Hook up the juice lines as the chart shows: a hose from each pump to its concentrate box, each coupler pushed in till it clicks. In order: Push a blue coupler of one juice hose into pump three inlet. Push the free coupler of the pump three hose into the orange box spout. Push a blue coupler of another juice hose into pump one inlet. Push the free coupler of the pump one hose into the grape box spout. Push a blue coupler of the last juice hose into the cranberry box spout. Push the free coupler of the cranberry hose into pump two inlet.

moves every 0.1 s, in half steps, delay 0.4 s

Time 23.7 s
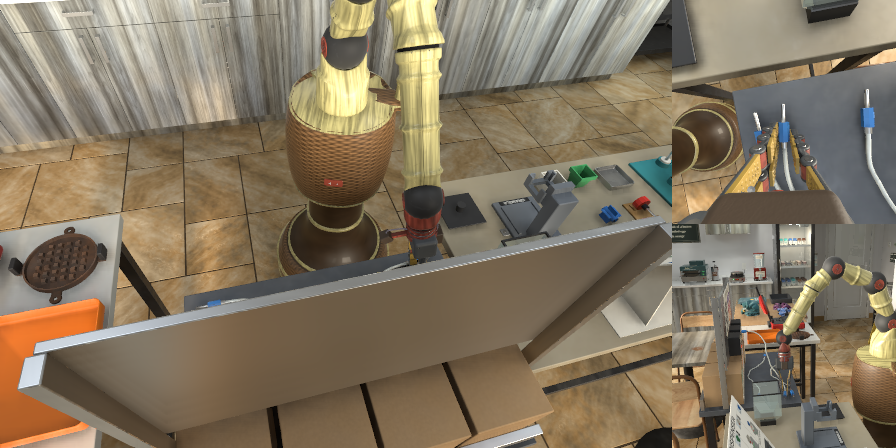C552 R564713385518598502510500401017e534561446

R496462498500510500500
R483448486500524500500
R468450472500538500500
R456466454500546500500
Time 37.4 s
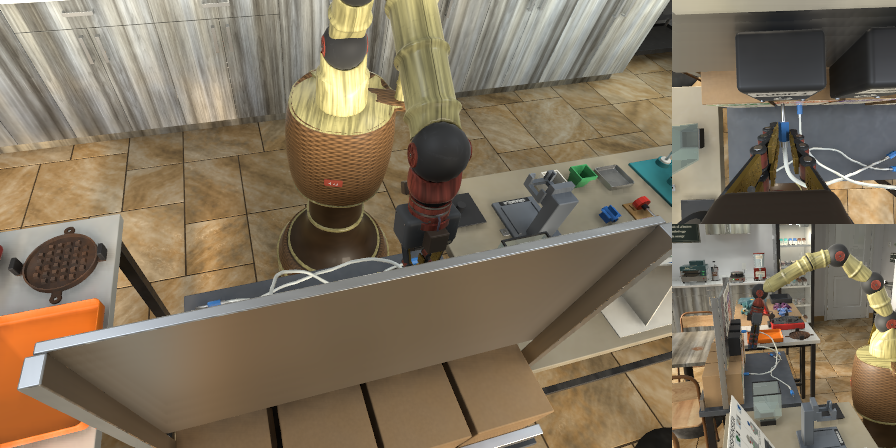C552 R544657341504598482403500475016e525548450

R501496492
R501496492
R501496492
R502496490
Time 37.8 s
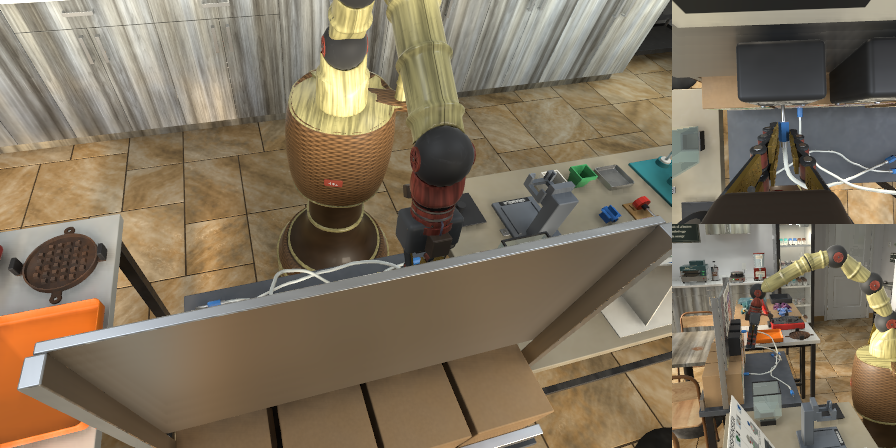C552 R545656339504598482403500475016e526549449

R502496487497500500500
R503494485496500498500
R502494487
R502494487496500498500
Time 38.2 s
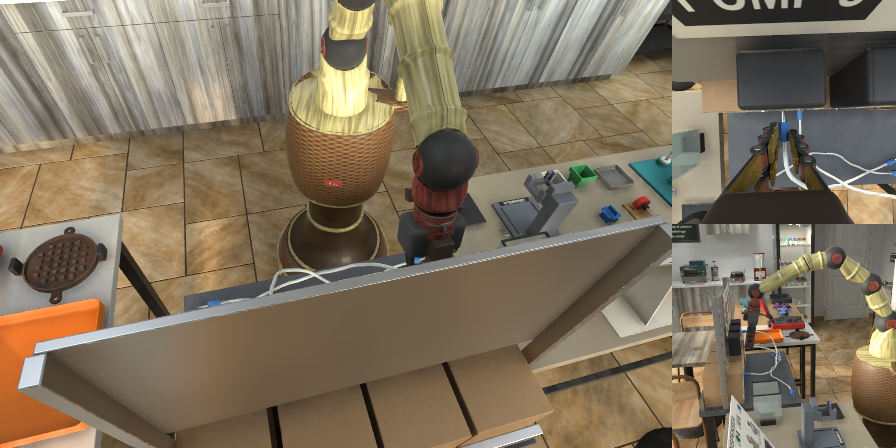C552 R545656337504598482403500475016e526551447

R504494483
R504492481
R505494478
R504494481
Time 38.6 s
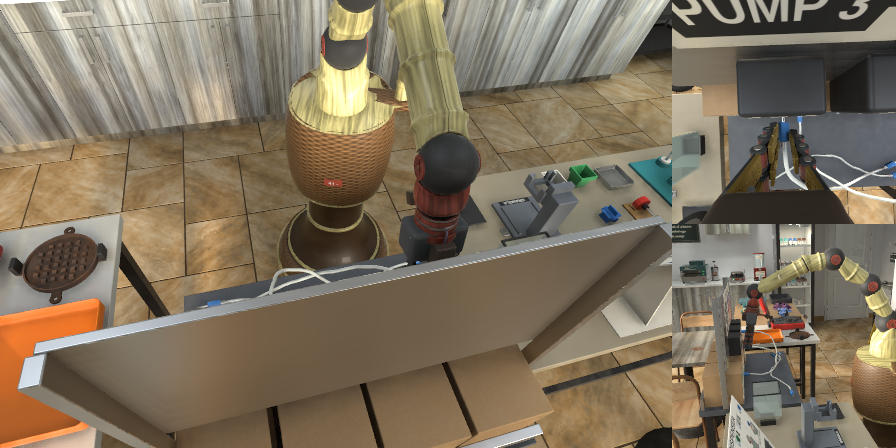C552 R545656335505598482403500476016e526552445

R503494485
R502494487
hold
hold
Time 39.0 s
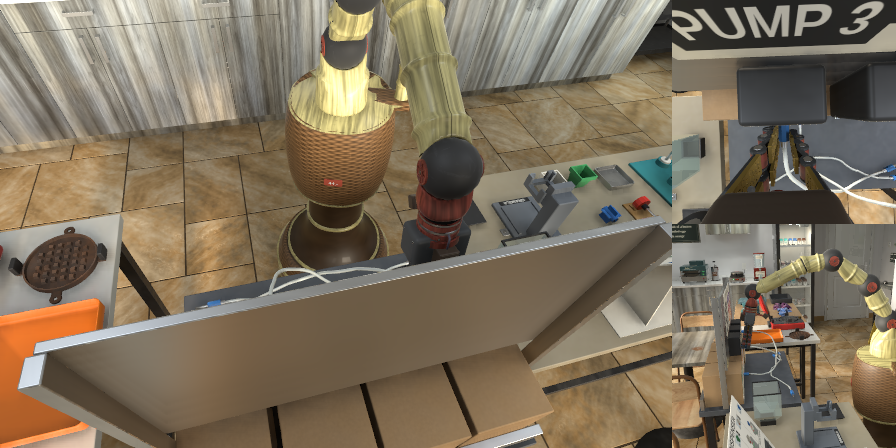C552 R546656333505598482403500476016e527554443

R500496497497500500500
R498496504500500500520
R498498507
hold
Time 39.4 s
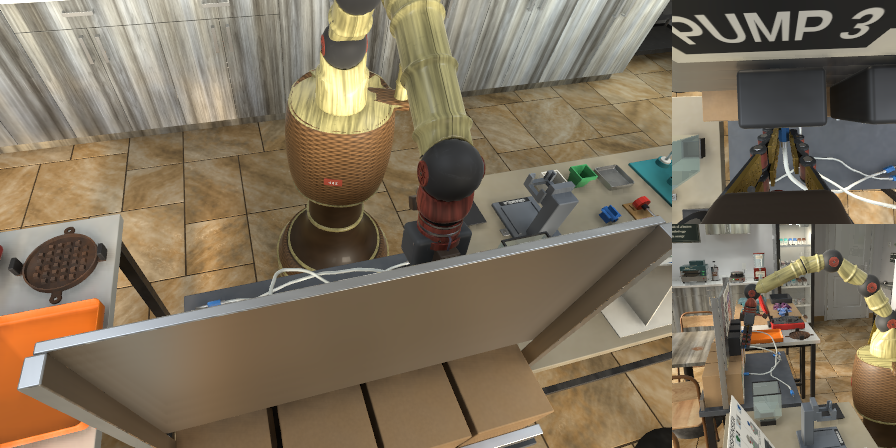C552 R546656333505598482403500475016e527554443

hold
hold
hold
hold
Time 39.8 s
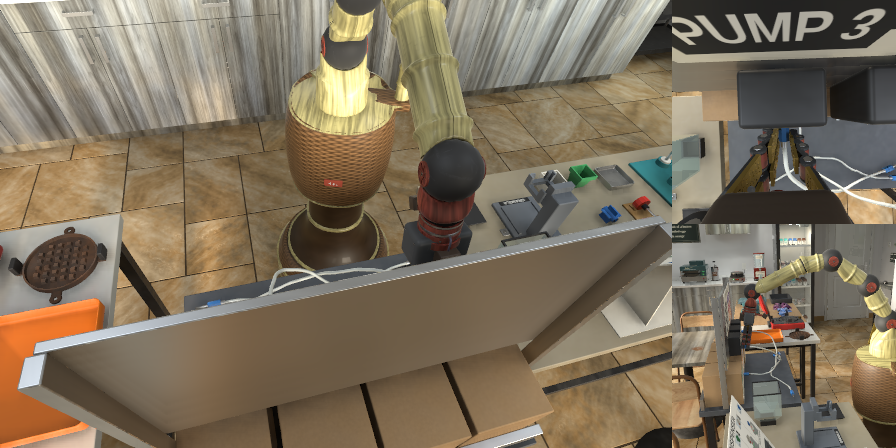C552 R546656333504598482403500475019e527553444

hold
hold
hold
R494480515
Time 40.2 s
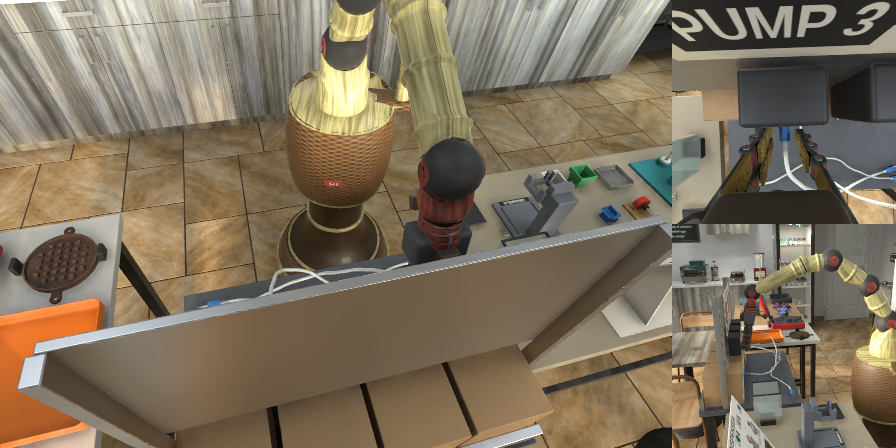C552 R546656333505598482403500475036e527553444

R489462530500502500504
R473448546500506500500
R455452559500510500500
R430476557500518500500
R409504551502526499500
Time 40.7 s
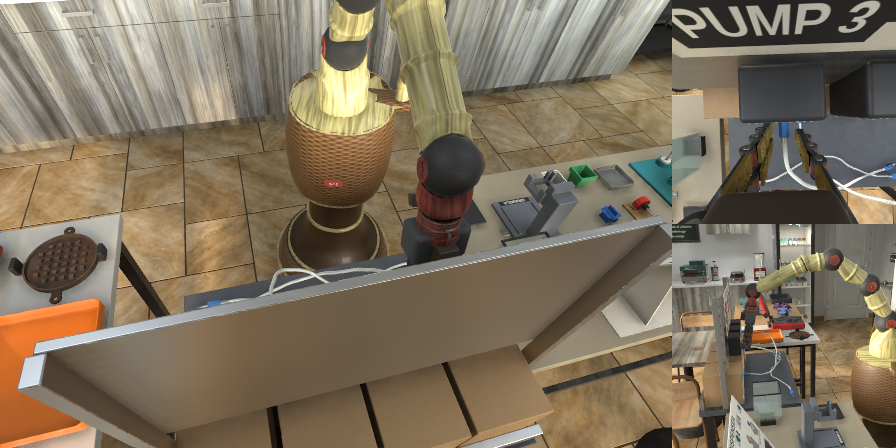C552 R545653336504598482403500476036e526550447

R402522546502530499500
R403524543501530502500
R404524544501530502500
R402522546501530502500
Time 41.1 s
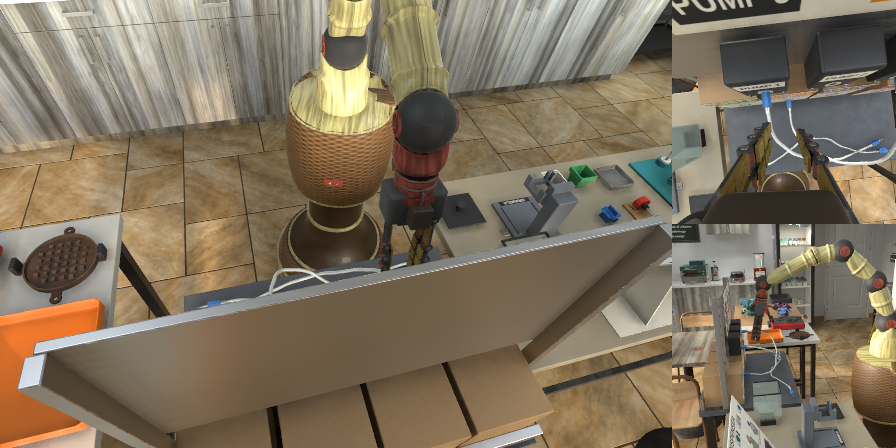C552 R531648348502598481401500489040e520542458

R401524547501530502500
R401524544500532500500
R403524543500532500500
R403526543501530502500
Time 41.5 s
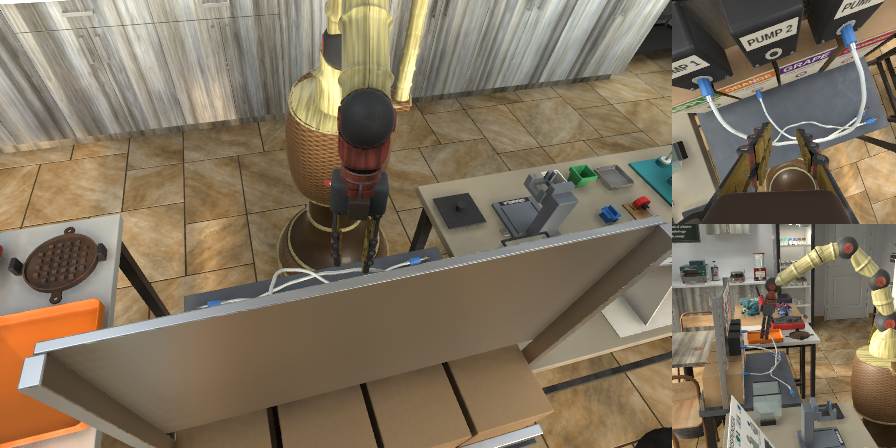C552 R510654357498598482401500512040e513539464

R402532536501530502500
R404542529501532502500
R408552518501532502500
R413560505498532501497
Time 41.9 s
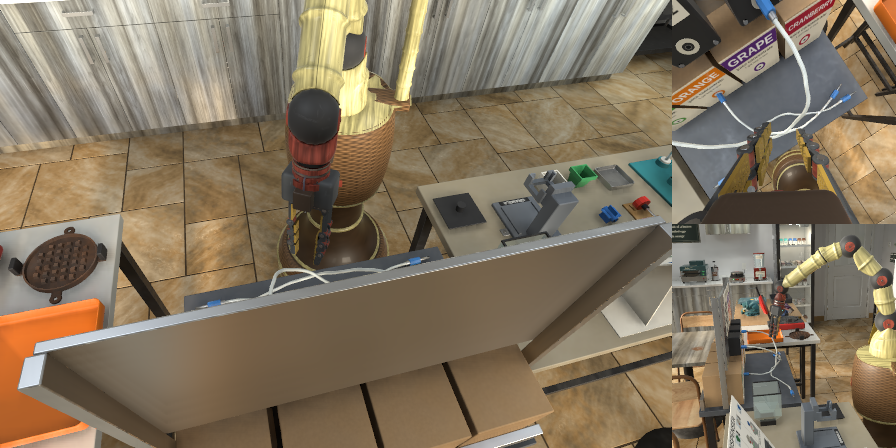C552 R489660366494598483406501535040e506538467

R421570493498530501500
R429576484500530503495
R440580472500528503500
R448582463498524501497
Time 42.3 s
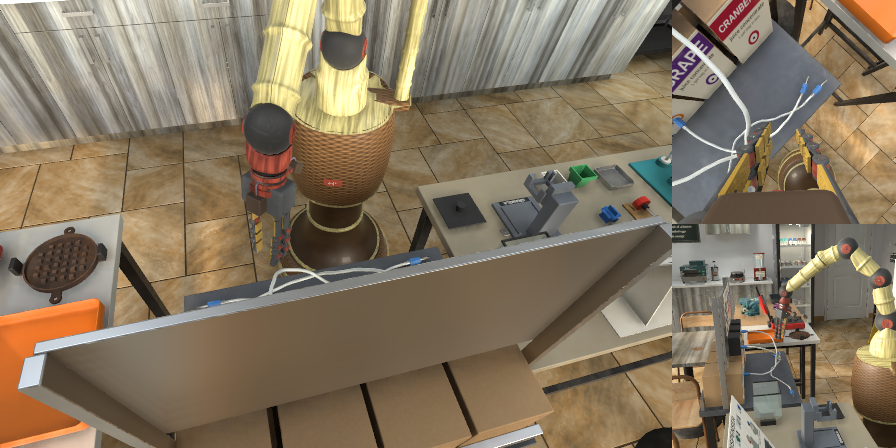C552 R468672369491598485418501557040e498543462

R455580459498522501500
R462574461498520501500
R474558469498516501500
R483536480498510501500
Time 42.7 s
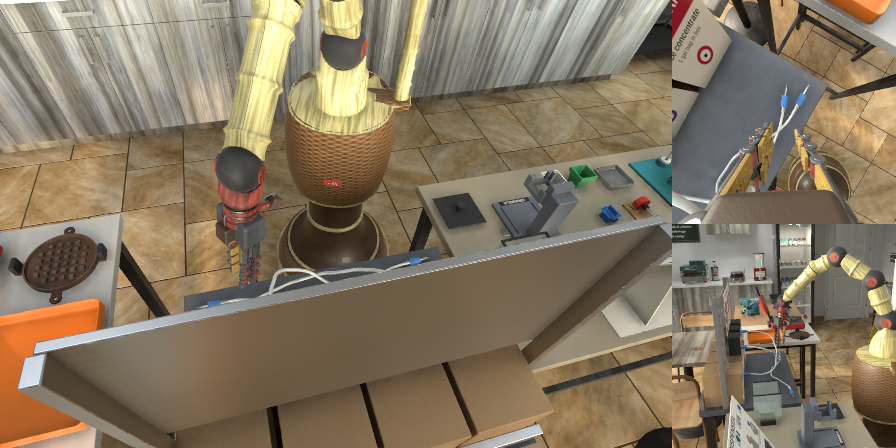C552 R454690363488599488431500573033e490555449

R495514491497504503500
hold
R503496500498500501500
hold
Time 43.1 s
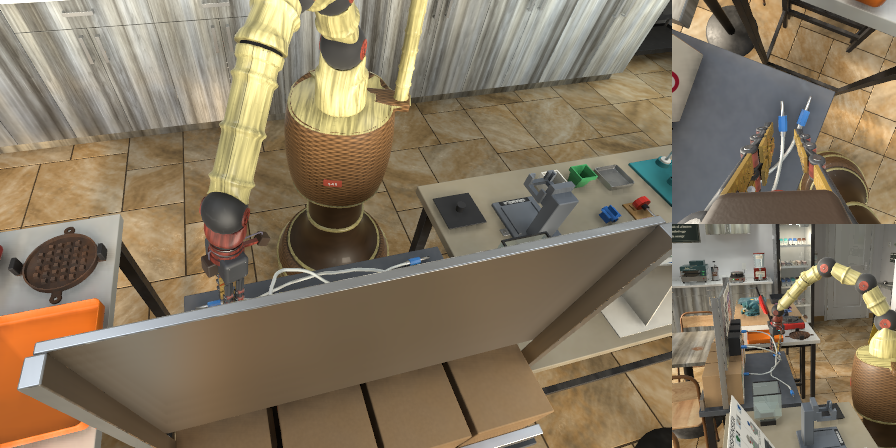C552 R447703356486599490441500581033e485567439

R500500500
R504510499
R506520498
R507526499
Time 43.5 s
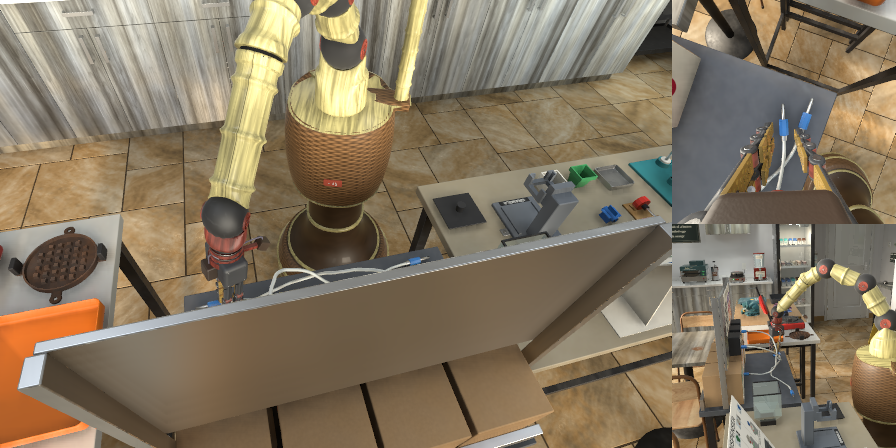C552 R447704356485598489441500581033e485568438

R504522499498502501500
R504520502
R501514502500500500487
R498508504
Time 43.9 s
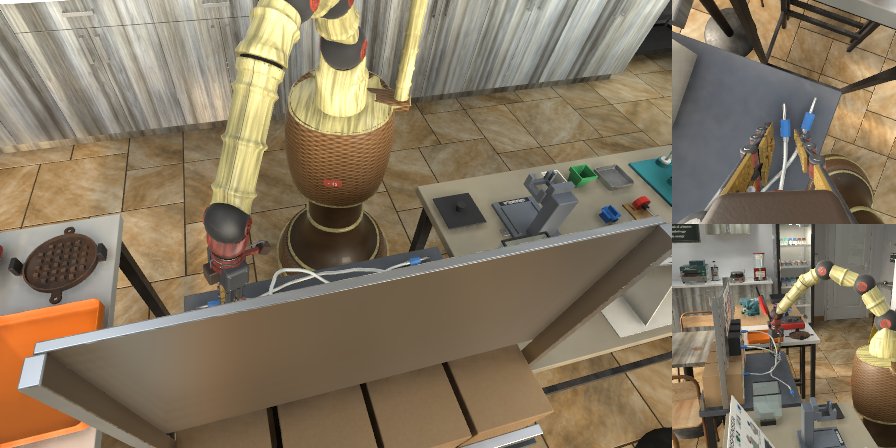C552 R448708355485598490441500581033e485570437

R497502505
R498500507
hold
R500500506500500500469
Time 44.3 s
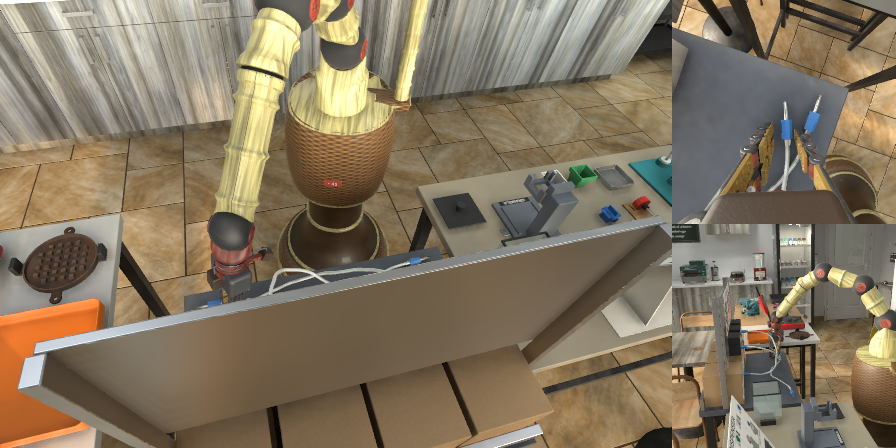C552 R448712355485598490442500581033e485572435

hold
R500498503
hold
hold
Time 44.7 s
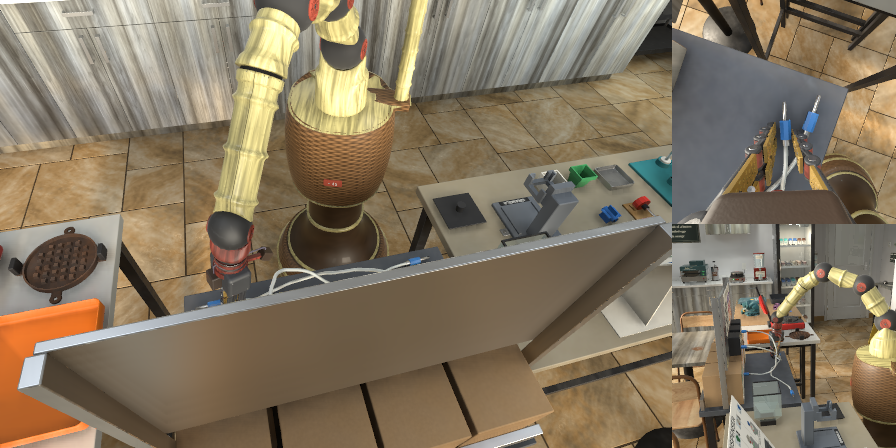C552 R448713356485598489442500581017e485572435

hold
R501478502501496502500
R500456500501492502500
R500428494501488502500
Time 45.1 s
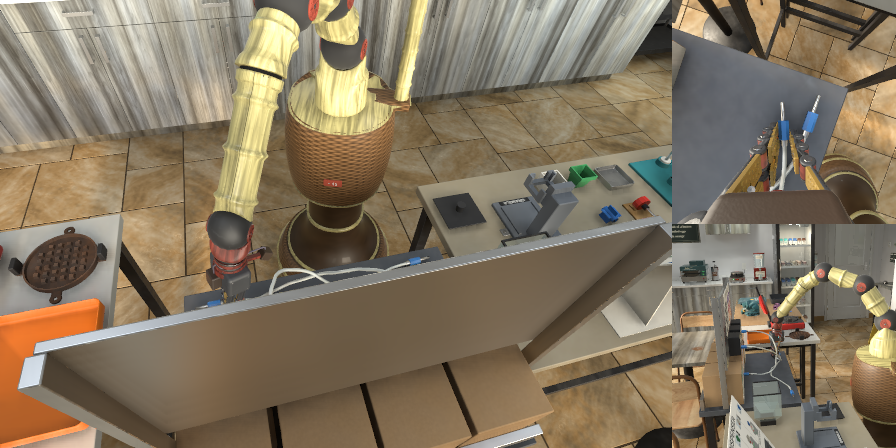C552 R448713356485598489442500581016e484572435

R504412492501486502500
R504400483501486502500
R506398479501486502500
R506396474503484500500
